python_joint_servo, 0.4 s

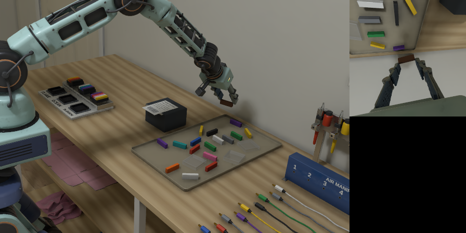R joints 10 58 7 74 54 16 -77, 810 -1 892, 63 23 -74, -35 94 -1, 49. Torso joints 368. Base. Camera -224 -1047 1533, 54 71 -45, 81 -58 6
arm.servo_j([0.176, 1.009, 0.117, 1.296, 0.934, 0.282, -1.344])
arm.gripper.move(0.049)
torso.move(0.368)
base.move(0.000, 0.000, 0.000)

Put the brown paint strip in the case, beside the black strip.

arm.servo_j([0.251, 0.924, 0.328, 1.531, 0.989, 0.199, -1.595])
arm.gripper.move(0.044)
